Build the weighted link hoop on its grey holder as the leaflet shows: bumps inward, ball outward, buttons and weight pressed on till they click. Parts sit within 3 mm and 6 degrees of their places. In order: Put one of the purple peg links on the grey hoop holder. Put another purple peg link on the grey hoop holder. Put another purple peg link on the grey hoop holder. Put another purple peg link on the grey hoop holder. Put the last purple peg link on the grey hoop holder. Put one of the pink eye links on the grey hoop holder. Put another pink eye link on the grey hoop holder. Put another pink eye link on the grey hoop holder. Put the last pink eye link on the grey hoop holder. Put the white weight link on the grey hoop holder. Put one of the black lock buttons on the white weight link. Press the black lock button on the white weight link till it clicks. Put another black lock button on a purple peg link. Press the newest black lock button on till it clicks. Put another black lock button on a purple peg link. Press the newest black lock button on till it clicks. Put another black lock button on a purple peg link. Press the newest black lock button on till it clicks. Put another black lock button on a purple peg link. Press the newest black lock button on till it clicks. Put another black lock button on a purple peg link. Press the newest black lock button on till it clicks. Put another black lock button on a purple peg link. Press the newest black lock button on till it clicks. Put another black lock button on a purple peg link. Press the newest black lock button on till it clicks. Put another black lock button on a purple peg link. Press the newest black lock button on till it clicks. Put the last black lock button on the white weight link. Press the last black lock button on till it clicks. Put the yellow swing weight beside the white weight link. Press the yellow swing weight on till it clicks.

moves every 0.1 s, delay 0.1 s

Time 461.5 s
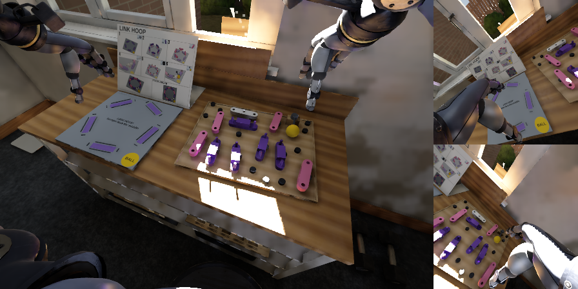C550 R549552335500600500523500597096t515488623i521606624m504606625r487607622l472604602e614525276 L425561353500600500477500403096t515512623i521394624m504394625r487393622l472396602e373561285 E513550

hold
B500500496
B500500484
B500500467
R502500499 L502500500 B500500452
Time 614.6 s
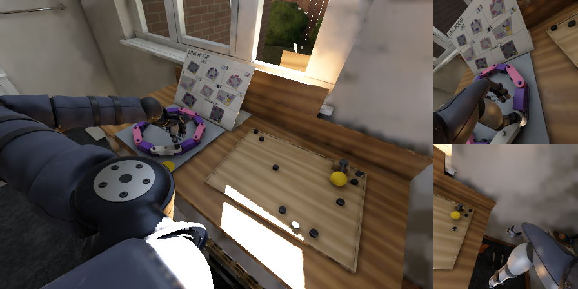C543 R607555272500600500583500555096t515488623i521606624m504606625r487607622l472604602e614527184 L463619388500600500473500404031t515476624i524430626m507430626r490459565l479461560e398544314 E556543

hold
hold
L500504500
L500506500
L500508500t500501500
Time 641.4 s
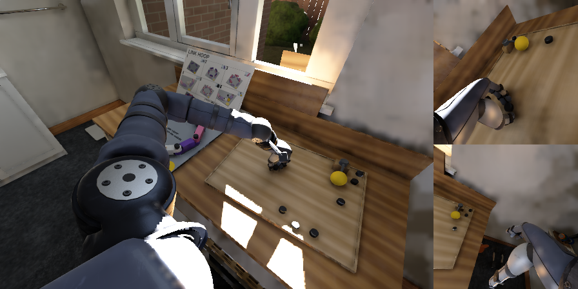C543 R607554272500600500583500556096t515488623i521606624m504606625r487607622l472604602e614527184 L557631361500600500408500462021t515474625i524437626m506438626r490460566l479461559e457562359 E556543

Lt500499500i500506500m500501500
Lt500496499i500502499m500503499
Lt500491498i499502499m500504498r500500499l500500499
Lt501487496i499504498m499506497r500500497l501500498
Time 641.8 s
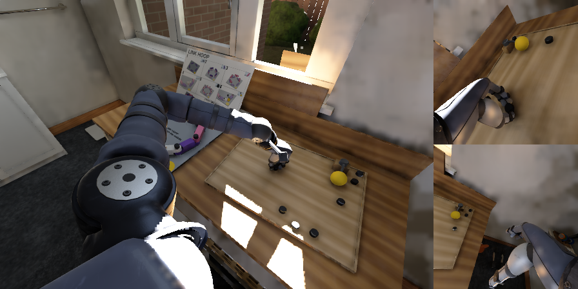C543 R607554272500600500583500556096t515488623i521606624m504606625r487607622l472604602e614527184 L557631361500600500408500462017t515473625i524442626m507441626r490460566l479461559e457562359 E556543

Lt501485496i499505498m499507497l501499497
L500497500i499506498r500500497
L500492500t501487497r500500497l501500497
L500484500r500500497l500500498
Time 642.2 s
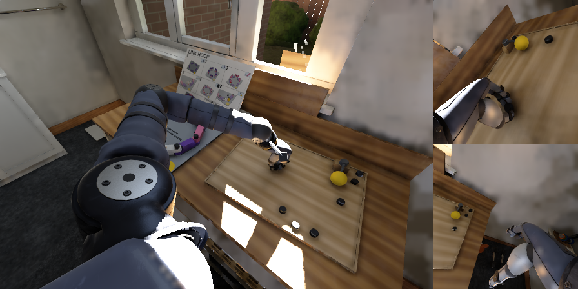C543 R607554272500600500583500555096t515488623i521606624m504606625r487607622l472604602e614527184 L557631361500600500408500462014t515470624i524442625m506441626r490460562l479460557e457562359 E556543

L500479500
L500484500r500499497l500500498
hold
Lt500488497r500499498l500499498
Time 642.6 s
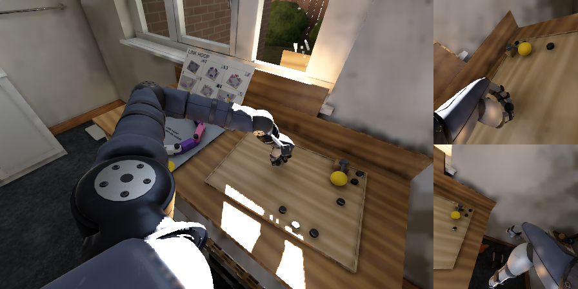C543 R607554272500600500583500555096t515488623i521606624m504606625r487607622l472604602e614527184 L557624361500600500408500462014t515470625i524442625m506441626r490459559l479460554e456560359 E556543

L500500500
Lr499499498l500499499
hold
hold
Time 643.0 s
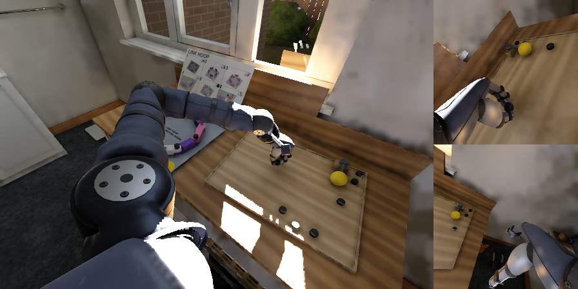C543 R607554272500600500583500556096t515488623i521606624m504606625r487607622l472604602e614527184 L557624361500600500408500462014t515470625i524442625m506441626r490458557l478459552e456560359 E556543

L498489502500499500500r500499499l500499499
L493480505500498500500
L479478516500494500500
L465483527500491500500
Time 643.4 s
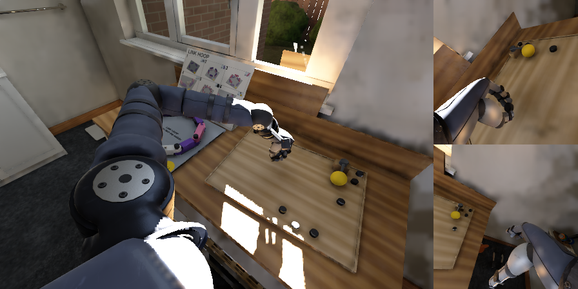C543 R607554272500600500583500556096t515488623i521606624m504606625r487607622l472604602e613527184 L553618364500600500409500458014t515470625i524442625m506441626r490457556l478458551e451558358 E556543

L456489535500488500500
L454496536500487500500
L454499536500487500500
L454499536500487500500
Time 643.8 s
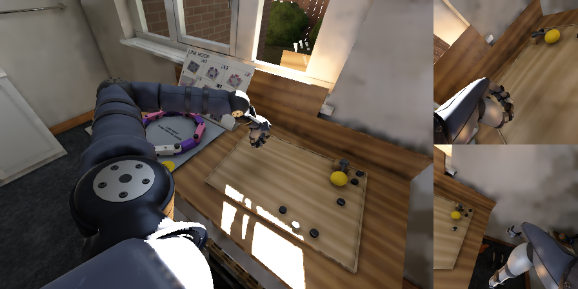C543 R607554272500600500583500556096t515488623i521606624m504606625r487607622l472604602e614527184 L535615379500600500418500442014t515470625i524442625m506441626r490457556l478458551e436555352 E556543

L454499536500487501500
L454499536500487501500
L454500536500487500500
L454499537500487500500
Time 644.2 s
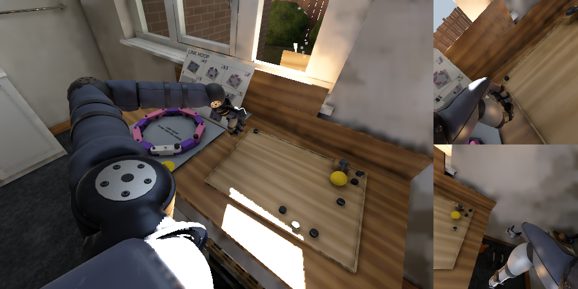C543 R607554272500600500583500556096t515488623i521606624m504606625r487607622l472604602e614527184 L515615395500600500431500428014t515470625i524442625m506441626r490457556l478458551e425552346 E556543

L454499537500487500500e484498489
L454499536500487500500e487500491
L454499536500487501500e490500492
L455499535501488501500
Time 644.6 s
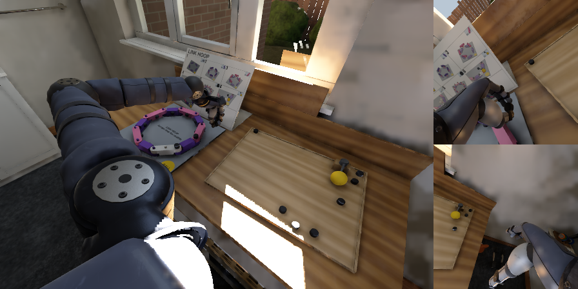C543 R607554272500600500583500556096t515488623i521606624m504606625r487607622l472604602e614527184 L495614411500600500446500416014t515470625i524442625m506441626r490457556l478458551e420551342 E556543

L465500527501491500500
L477499518500493500500
L489499508
hold
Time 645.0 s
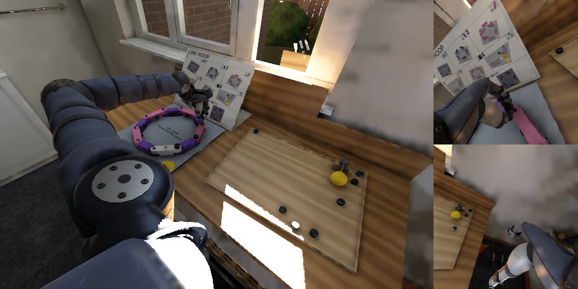C543 R607555272500600500583500556096t515488623i521606624m504606625r487607622l472604602e614527184 L484614419500600499455499411014t515470625i524442625m506441626r490457556l478458551e418551341 E556543

hold
hold
L500500500
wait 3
L501507500
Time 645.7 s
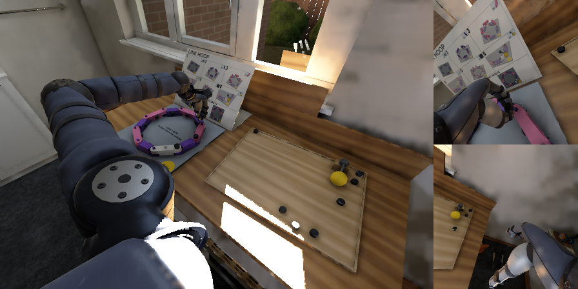C543 R607554272500600500583500555096t515488623i521606624m504606625r487607622l472604602e614527184 L484614419500600500455500411014t515470625i524442625m506441626r490457556l478458551e418551341 E556543

L501514500t502488497i498506498
L500514500
L500510501501500499500
L499507500
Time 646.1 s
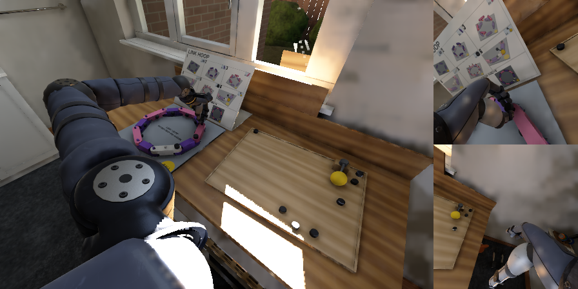C543 R607555272500600500583500556096t515488623i521606624m504606625r487607622l472604602e614527184 L484619419500600500455500411014t515470625i524442625m506441626r490457556l478458551e419551342 E556543

L499505500
L500504500
L500505500
L500505500
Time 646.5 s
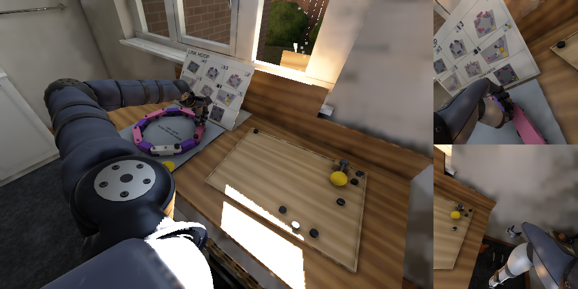C543 R607554272500600500583500556096t515488623i521606624m504606625r487607622l472604602e614527184 L484622420501600500455501411014t516470625i524442625m506441626r490457556l478458551e420551342 E556543

L500503500
hold
hold
Lt500488497m500506498
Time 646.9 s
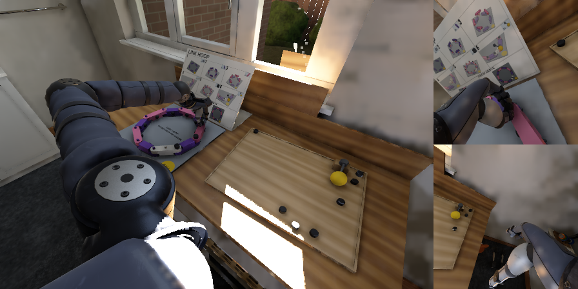C543 R607554272500600500583500556096t515488623i521606624m504606625r487607622l472604602e614527184 L484623420501600501455501411014t516470625i524442625m506442626r490457556l478458551e420551342 E556543

hold
hold
Lt500494499i499503499m500503499
L500499500t501500500i500500501m500500499
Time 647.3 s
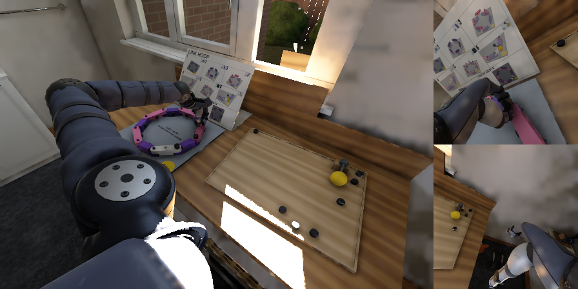C543 R607555272500600500583500555096t515488623i521606624m504606625r487607622l472604602e614527184 L484623420501600500455501411014t515471625i523441625m506441626r490457556l478458551e420551342 E556543

L500498500t500501500i500498500m500499500
L500497500t500502500i500497500m500497500
L500493500t500503500i500496499m500496500
L500490499t500507500i500491500m500490500r500501502l500501501
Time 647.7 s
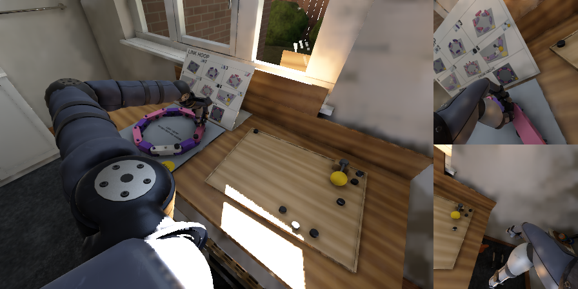C543 R607554272500600500583500555096t515488623i521606624m504606625r487607622l472604602e614527184 L484621420501600500455501411021t515473625i524438626m506438626r490457556l478458551e420551342 E556543

L500489499t500504500i500492500r500502506l501503503
L501491502t500501500r500501504l500501504
L504495510r500501503l501501503
L508498517499499501500r500501505l500499504
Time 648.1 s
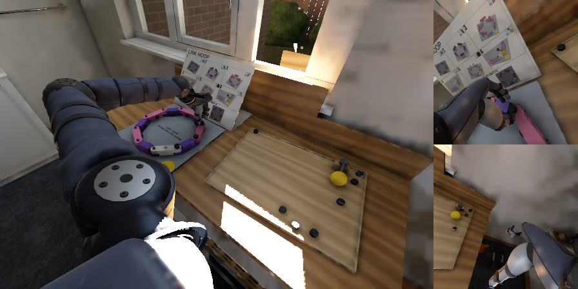C543 R607554272500600500583500555096t515488623i521606624m504606625r487607622l472604602e614527184 L485618420501600500455501411032t515477625i524430626m506430626r490459560l478460554e419551342 E556543

L507502513
L503504505t500500499m500500499r500499503l500500503
L500504500r500500502
L499503500r500500501
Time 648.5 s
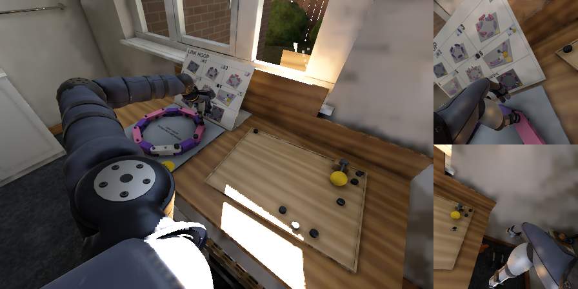C543 R607555272500600500583500556096t515488623i521606624m504606625r487607622l472604602e614527184 L487619425500600499456499410032t515477624i524430626m506430625r490460565l478460558e423552345 E556543

hold
Ll501501501
hold
Lt499499501
hold
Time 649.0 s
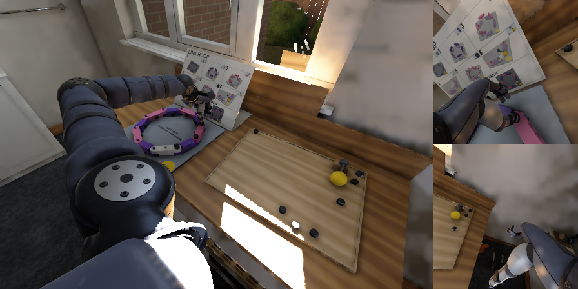C543 R607555272500600500583500556096t515488623i521606624m504606625r487607622l472604602e614527184 L487619425500600500456499410032t515477624i524430626m506430625r490460566l479461560e424552345 E556543

hold
hold
hold
L500504500t499499499
L500506500
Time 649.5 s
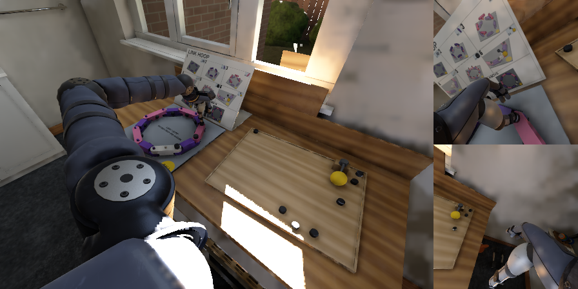C543 R607555272500600500583500556096t515488623i521606624m504606625r487607622l472604602e614527184 L487619425500600500456499410032t515476625i524430626m506430625r490460566l479461560e424552345 E556543

L499508500
L499509500
hold
Lt500499500
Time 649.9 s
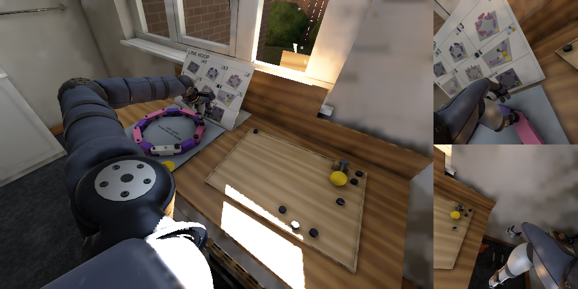C543 R607555272500600500583500556096t515488623i521606624m504606625r487607622l472604602e614527185 L487620425500600500456500410032t515476624i524430626m506430625r490460566l479461560e424552346 E556543

L500504501
L500501501t500500501
L500500501
hold
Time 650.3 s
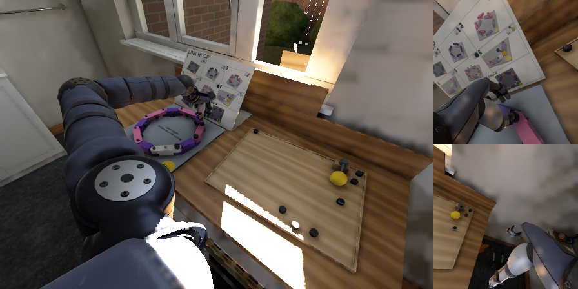C543 R607555272500600500583500556096t515488623i521606624m504606625r487607622l472604602e614527184 L487619425500600499456499410032t514476624i524430626m506430625r490460566l479461560e424552346 E556543

hold
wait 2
L500498500
L499495499t501500500
L495495491
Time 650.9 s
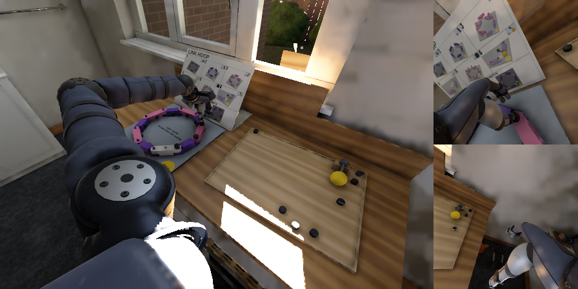C543 R607554272500600500583500555096t515488623i521606624m504606625r487607622l472604602e614527184 L487619425500600499456499410031t515476625i524430626m506430625r490460566l479461560e424552345 E556543

L492498483501501499500
L494502486
L497507494
L500510500t499500500
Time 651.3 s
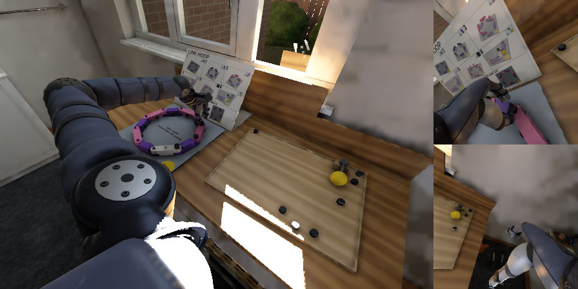C543 R607554272500600500583500556096t515488623i521606624m504606625r487607622l472604602e614527184 L485618420501600501455501411031t516476625i524430626m506430625r490460566l479461560e419551342 E556543

L501511501
L500506500
hold
hold
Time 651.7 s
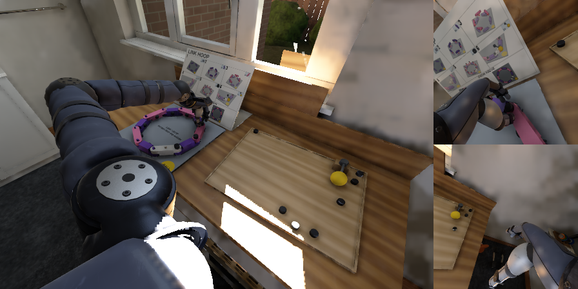C543 R607555272500600500583500556096t515488623i521606624m504606625r487607622l472604602e614527184 L484622420500600500455500411031t515476625i524430626m506430625r490460566l479461560e420551342 E556543

hold
L500501500t500495500i500505500m500504501
L500501500t500494500i500506500
Lt500494500i500506500m500505500
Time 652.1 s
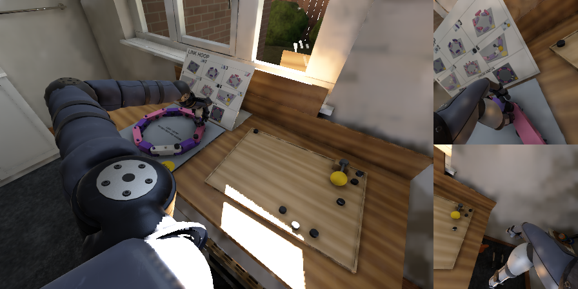C543 R607554272500600500583500556096t515488623i521606624m504606625r487607622l472604602e614527184 L484622420500600500455501411024t515472625i524434626m506433626r490460566l479461560e420551342 E556543

Lt500495500i500506500m500506500
Lt500500499i500506500m500506500
Lm500506500
Li500501499m500506499
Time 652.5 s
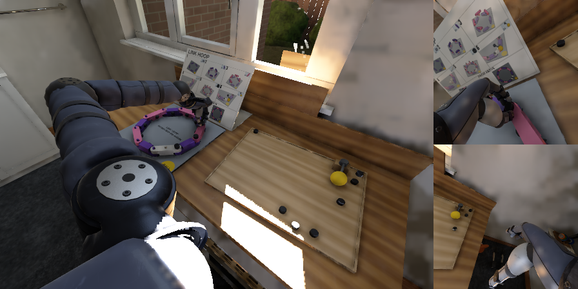C543 R607554272500600500583500555096t515488623i521606624m504606625r487607622l472604602e614527184 L484622420501600500455501411018t515471625i524439626m506439626r490460566l479461560e420551342 E556543

Lm500506499
Lt501495499i500504499m500501499
Lt501490498i499507499m500502498r500500497l500499498
Lt501493499i499504500m500501499l501500497
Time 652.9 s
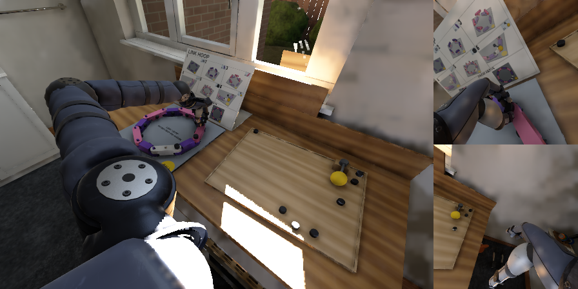C543 R607554272500600500583500555096t515488623i521606624m504606625r487607622l472604602e614527184 L484622420501600500455501411017t515472624i524441625m506441626r490460566l479461560e420551342 E556543

Lt500492499i499504499m500502499r500500497l501500497
L500500500t501492498m500503499r500500497l500500498
Lt501491498i499505498r500500497l500500498
L500500500r500500497l500500498
L500498500r500500497l501499498
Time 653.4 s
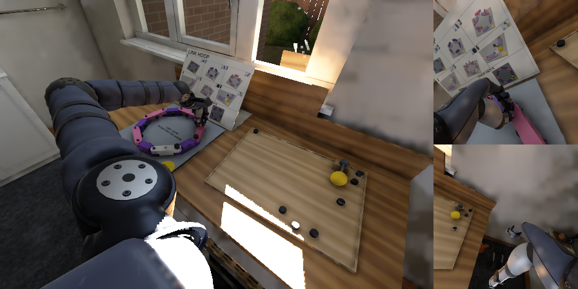C543 R607554272500600500583500556096t515488623i521606624m504606625r487607622l472604602e614527184 L484622420501600500455501411015t515471624i524441626m506441625r490460561l479461555e420551342 E556543

L500497500t501490497l501499498
L500497500i499506498m500504498r500499498l500499498
hold
Ll500499499
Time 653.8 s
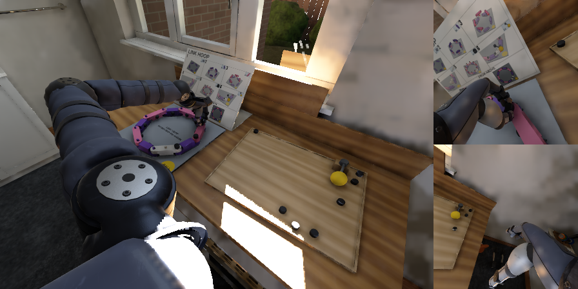C543 R607554272500600500583500556096t515488623i521606624m504606625r487607622l472604602e614527184 L484622420501600500455500411015t515471624i524441626m506441625r490460558l479460552e420551342 E556543

Lr499499499l500499499
hold
Lt501489497r500499499l500499499
Lr500499499
Li499507498r500498499
hold
Lt501488497
Lt501491498i499505498m500503499
L500501499t500497500i499502500m500501500
L500502499t500501500i500499500m500499500
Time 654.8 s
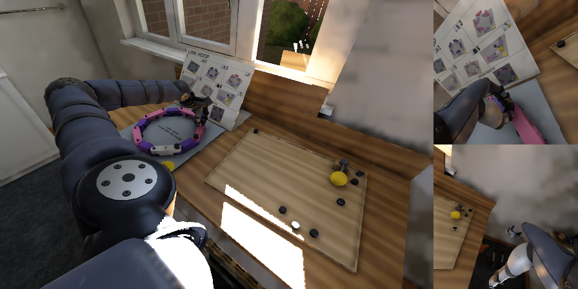C543 R607554272500600500583500556096t515488623i521606624m504606625r487607622l472604602e614527184 L484622420501600500455501411015t515471624i524441626m506441625r490457556l478458551e420551342 E556543

L500500500t500502500i500498500m500498500
L500497500t500503499i500497499m500497499
L500489500t500504500i500496500m500496500
L502482497500501500500t500511500i500486500m500486500r500501502l501502503e494502496
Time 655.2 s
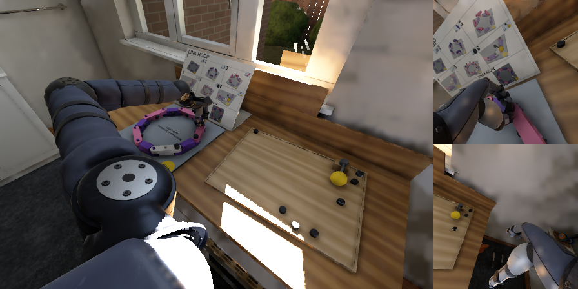C543 R607555272500600500583500556096t515488623i521606624m504606625r487607622l472604602e614527184 L484621420501600500455501411021t515474624i524438625m506438625r490457556l478458551e420551342 E556543

L511485483500506500500t500508500i500487500m500487500r500502506l500501503
L522492467500513500500t500504500r500502504l500502505
L531498454500518501500r500503504l500501503
L535499448500520500500i499499500r500502504
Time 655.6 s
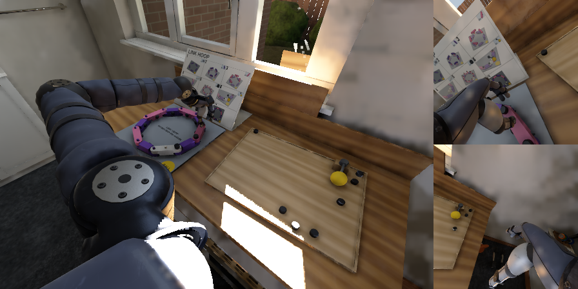C543 R607555272500600500583500556096t515488623i521606624m504606625r487607622l472604602e614527184 L492616408500600501441501419043t514482624i524425625m506425625r490460561l478460556e416550339 E556543

L537500446499521500500r500501503l500500502
L537500445499522500500r500500502e501501501
L538500445499522500500e502503503
L538500445499521500500r500499501l501500502e507504507
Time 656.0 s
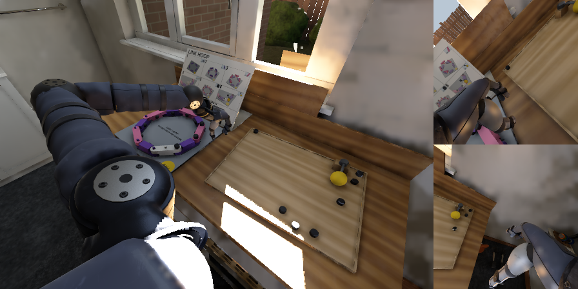C543 R607555272500600500583500555096t515488623i521606624m504606625r487607622l472604602e614527184 L506616387500600501421500438043t515482624i523424625m506425625r490461564l478460558e416550339 E556543

L538500445499521500500r500499501
L537500445499522500500r500499501
L537500446500522500500l500501501
L537500446500521500500
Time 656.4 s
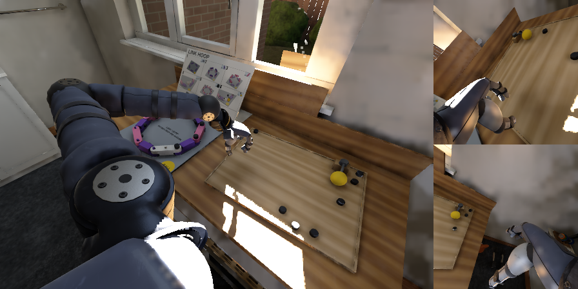C543 R607555272500600500583500555096t515488623i521606624m504606625r487607622l472604602e614527184 L522616364500600500406500466043t515482624i523424625m506425625r490460566l479460559e420551343 E556543

L537500445499521500500
L537500445499522499500
L537500446499522499500
L536502446500521500500e547509522
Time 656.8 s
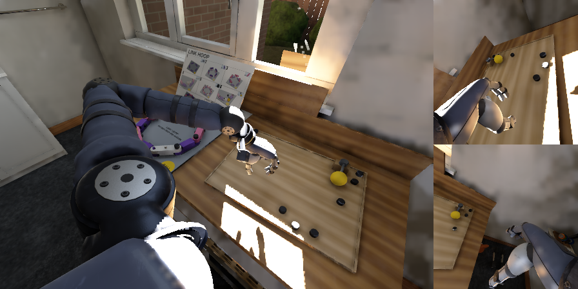C543 R607555272500600500583500555096t515488623i521606624m504606625r487607622l472604602e614527184 L537616340500600500400500497043t515482624i523424625m506425625r490460566l478461560e433554351 E556543

L535509448500520500500
L532517454500518500500
L520524470499512500500
L508524487
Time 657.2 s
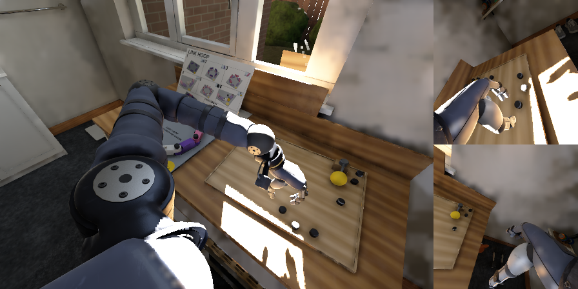C543 R607555272500600500583500555096t515488623i521606624m504606625r487607622l472604602e613527184 L552623319499600500404499526043t515482624i523424625m506425625r490460566l478461560e457561360 E556543

L501515497500501499500
hold
hold
hold
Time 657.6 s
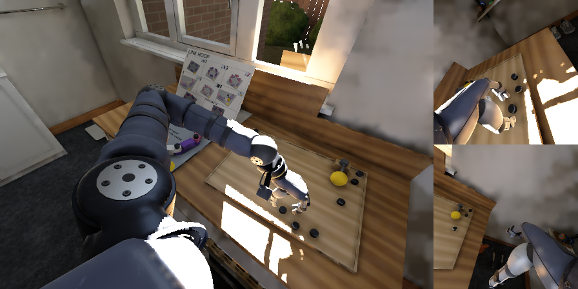C543 R607554272500600500583500556096t515488623i521606624m504606625r487607622l472604602e614527184 L552626318500600500404500527043t515482624i523424625m506425625r490460566l478461560e459562360 E556543

hold
hold
L500500500500505500500
L500500500500509500500
L501499500500507500500
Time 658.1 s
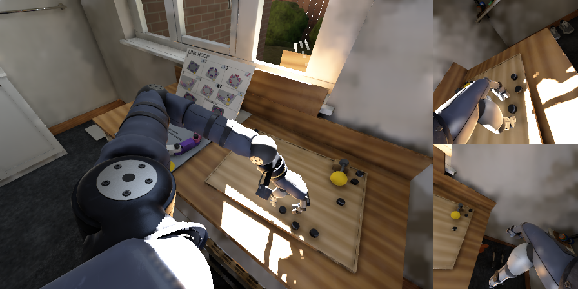C543 R607554272500600500583500555096t515488623i521606624m504606625r487607622l472604602e614527184 L552626318500600500405500532043t515482624i523424625m506425625r490460566l478461560e459562360 E556543

hold
L500500500
hold
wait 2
L499508501t500496500i500504500m500504500
